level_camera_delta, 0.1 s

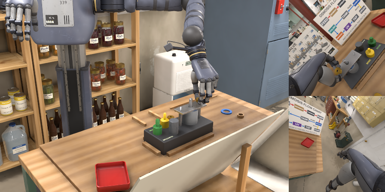R -340 221 990, 0 100 0, 4 0 -100, 96, tips 15 -12 123, 21 106 124, 4 106 125, -13 107 122, -28 104 102. L 193 466 1055, 0 100 0, -35 0 94, 19, tips 15 -30 124, 23 -64 125, 6 -64 125, -10 -40 64, -21 -39 57. Base. Camera 1445, 0 40 92, 100 0 0

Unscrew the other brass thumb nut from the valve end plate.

R500500500t500500500 L500499500500458500485t501486496i499509498m499509497r500500497l501500497 B500500500
